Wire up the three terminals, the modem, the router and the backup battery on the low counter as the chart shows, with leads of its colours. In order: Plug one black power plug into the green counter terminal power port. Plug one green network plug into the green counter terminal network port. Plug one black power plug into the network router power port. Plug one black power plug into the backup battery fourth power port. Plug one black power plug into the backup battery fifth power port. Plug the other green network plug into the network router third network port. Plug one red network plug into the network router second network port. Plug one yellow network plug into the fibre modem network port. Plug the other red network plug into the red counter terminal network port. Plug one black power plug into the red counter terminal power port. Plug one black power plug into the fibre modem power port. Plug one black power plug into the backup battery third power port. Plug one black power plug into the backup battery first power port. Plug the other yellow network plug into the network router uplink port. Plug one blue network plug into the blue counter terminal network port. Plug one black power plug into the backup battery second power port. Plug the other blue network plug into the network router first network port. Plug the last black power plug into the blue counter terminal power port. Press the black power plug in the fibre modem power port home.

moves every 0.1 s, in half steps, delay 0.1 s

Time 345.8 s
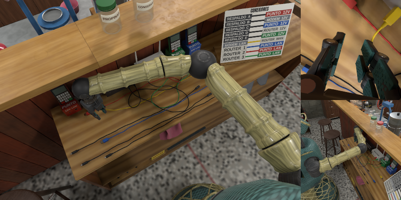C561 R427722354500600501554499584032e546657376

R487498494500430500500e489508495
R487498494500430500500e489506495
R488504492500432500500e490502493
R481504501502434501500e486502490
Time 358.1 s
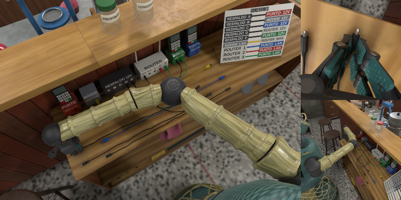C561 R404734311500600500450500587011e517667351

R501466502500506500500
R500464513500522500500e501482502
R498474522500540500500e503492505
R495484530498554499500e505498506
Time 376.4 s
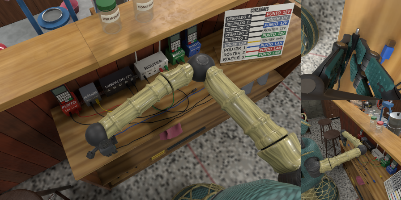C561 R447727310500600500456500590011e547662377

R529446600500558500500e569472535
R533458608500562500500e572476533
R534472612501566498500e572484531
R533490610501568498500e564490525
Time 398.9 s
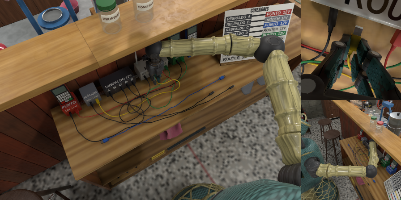C561 R499727408500600500586500550014e619660396

hold
hold
R493500504502498501500
R485500510
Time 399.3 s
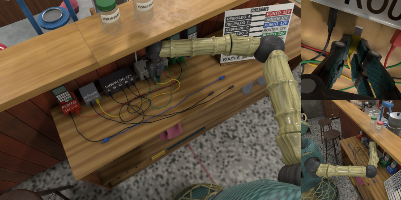C561 R499727409500600500586500550014e619660396

R483500514502498501500
R489500516
R492498514e494506500
R492498514
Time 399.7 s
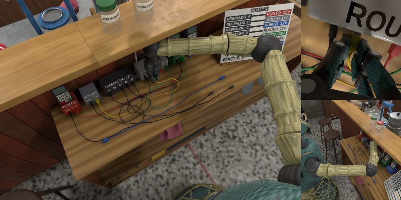C561 R496727411499600501586500552014e616660396

R489498518
R489498516
R492500514
hold
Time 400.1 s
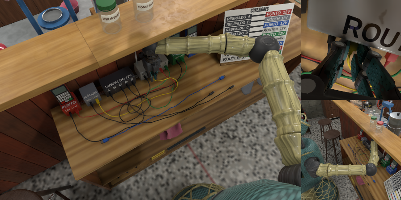C561 R494727414500600500586500551014e613660396

hold
R499500502
R502500499
R503498497
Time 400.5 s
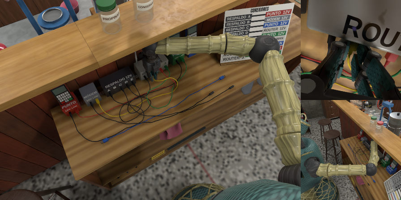C561 R494727414500600501586500551014e614660396

hold
hold
R501498498500500500510
R501498498500500500509
hold
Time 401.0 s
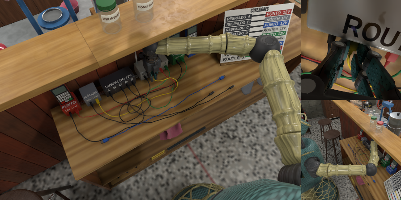C561 R494727414499600501586500552015e614660396

hold
R498500499
hold
R501490496
R504476493500502500500e506494500
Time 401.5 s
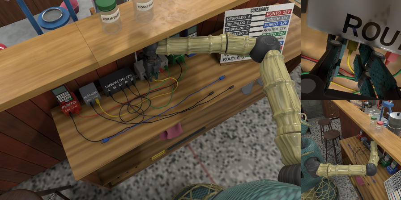C561 R495727414499600501586500552023e614660396

R519470478500506500500e525492499
R540482455498514499500e544490498
R565490442499524498519e568494497
R585488437499534498500e585494494
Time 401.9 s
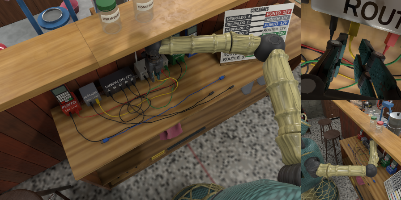C561 R499723408499600501588500547023e620658396

R597480445498544499500e597494489
R606474458498552499500e605490483
R611472476498558499500e607492477
R614476494498560499500e608496471
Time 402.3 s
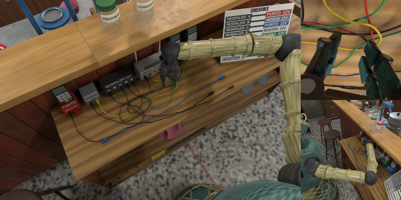C561 R520719397499600501599500517042e641656394

R615484513496558499500e608502467
R614492529497556497500e602504463
R612498539499554498500e599512460
R610500543501552498500
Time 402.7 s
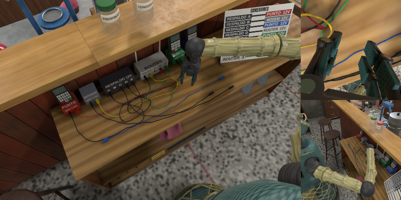C561 R545715399500600500596501473042e665656387

R610506543501552498500
R608516536500552500500
R603524526500548500500
R593528517499542498500e570524454
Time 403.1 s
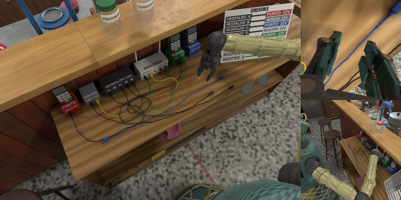C561 R569717409499600500578501438042e686659376

R576528512499536498500
R562524510501530498500
R546516505502522499500
R532512503501516498500
